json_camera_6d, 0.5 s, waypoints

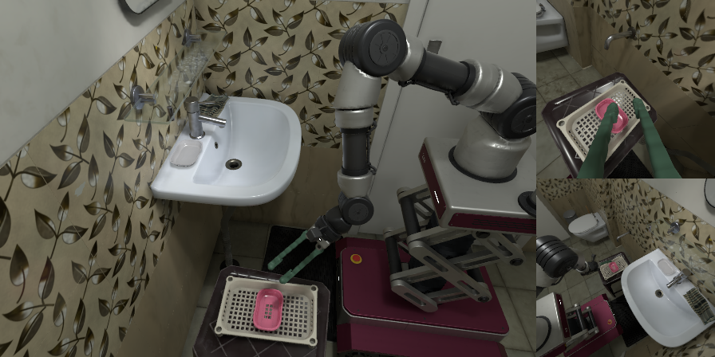R 30 239 852, -67 68 31, -66 -73 17, 28. Camera 1501, 0 -73 -68
{"arm": {"position": [0.030, 0.239, 0.852], "rotation": [-0.336, 0.094, -0.937, -0.665, -0.728, 0.165], "gripper": 0.028}}

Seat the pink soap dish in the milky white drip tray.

{"arm": {"position": [0.042, 0.355, 0.868], "rotation": [-0.290, -0.139, -0.947, -0.719, -0.621, 0.312], "gripper": 0.021}}
